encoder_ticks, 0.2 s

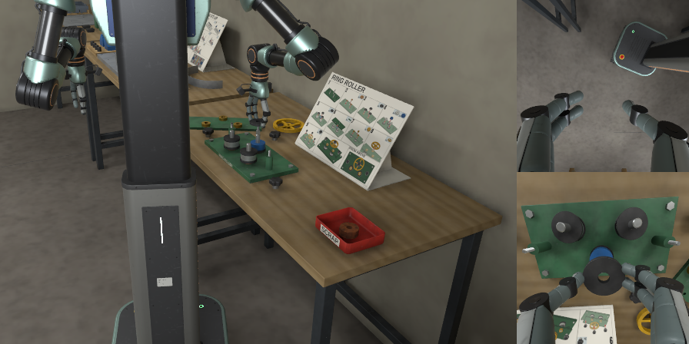R joints -38 43 130 33 -84 4, 234 -335 996, 0 0 -100, 93 37 0, 51, tips 0 -34 145, 12 33 146, -12 34 146. L joints -23 16 133 15 -109 31, 283 270 1041, 0 0 -100, -95 -33 0, 55, tips 0 37 145, 12 -35 147, -12 -36 147. Torso joints 945. Base. Camera -1536 -79 1687, 88 -13 -45, -13 -99 3
1611,2536,3522,2420,1098,2093,51,0,-34,145,12,33,146,-12,34,146,1792,2228,3565,2224,806,2395,55,0,37,145,12,-35,147,-12,-36,147,945,0,0,2048

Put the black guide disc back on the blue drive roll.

1593,2561,3524,2430,1121,2107,36,0,-9,137,12,13,141,-12,13,141,1791,2228,3566,2224,806,2395,56,0,38,145,12,-36,147,-12,-36,147,945,0,0,2048
